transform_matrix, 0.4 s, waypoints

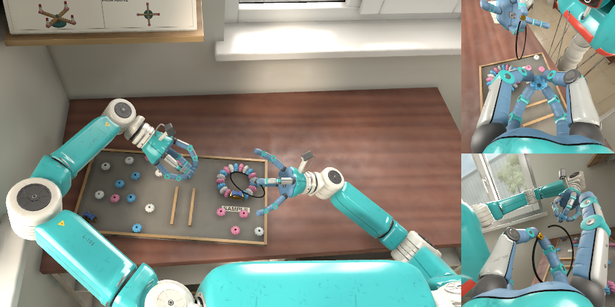R 389 74 200, -18 92 35, 39 40 -83, 6, tips 0 -9 123, 75 0 122, 0 10 123, -75 0 122. L 423 245 204, -36 -78 -52, -76 -7 64, 23, tips 0 19 123, 18 0 122, 0 -17 122, -18 0 122. Base. Camera -138 196 1080, 57 -5 -82, -3 -100 4
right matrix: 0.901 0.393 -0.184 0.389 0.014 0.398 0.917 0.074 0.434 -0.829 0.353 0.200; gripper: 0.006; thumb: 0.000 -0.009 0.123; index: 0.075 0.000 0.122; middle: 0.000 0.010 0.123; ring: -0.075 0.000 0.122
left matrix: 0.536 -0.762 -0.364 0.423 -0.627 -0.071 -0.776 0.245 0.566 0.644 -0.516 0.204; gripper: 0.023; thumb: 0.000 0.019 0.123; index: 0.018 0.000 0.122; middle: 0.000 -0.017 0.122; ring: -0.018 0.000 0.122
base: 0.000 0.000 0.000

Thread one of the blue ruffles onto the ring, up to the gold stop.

right gripper: 0.000; thumb: 0.000 -0.003 0.119; middle: 0.000 0.001 0.118
left matrix: 0.567 -0.663 -0.490 0.421 -0.416 0.283 -0.864 0.135 0.711 0.693 -0.116 0.249; gripper: 0.008; thumb: 0.000 0.016 0.121; index: 0.013 0.000 0.120; middle: 0.000 -0.013 0.120; ring: -0.013 0.000 0.120
